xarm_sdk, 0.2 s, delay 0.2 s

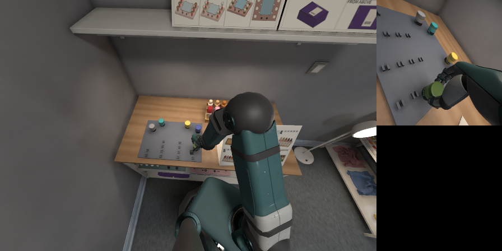R 297 360 67, -7 -10 -99, 58 81 -12, 37, tips 16 20 124, 24 72 125, 7 73 125. Base. Head 35 58. Camera -4 213 850, 43 30 -85, 58 -82 0
arm.set_servo_cartesian([296.9, 360.2, 66.8, -173.0, -0.1, 144.5])
arm.set_gripper_position(331)
arm.move_thumb(15.5, 20.2, 124.3)
arm.move_index(24.0, 72.2, 125.1)
arm.move_middle(6.8, 73.0, 125.3)
base.move(0.0, 0.0, 0.0)
head.move(35.3, 58.1)

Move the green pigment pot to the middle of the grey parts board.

arm.set_servo_cartesian([301.1, 409.1, 100.8, -173.0, 0.0, 147.5])
arm.set_gripper_position(198)
arm.move_thumb(15.5, 29.7, 122.3)
arm.move_index(23.0, 66.8, 124.2)
arm.move_middle(5.8, 67.0, 123.3)
base.move(0.1, 0.0, 0.0)
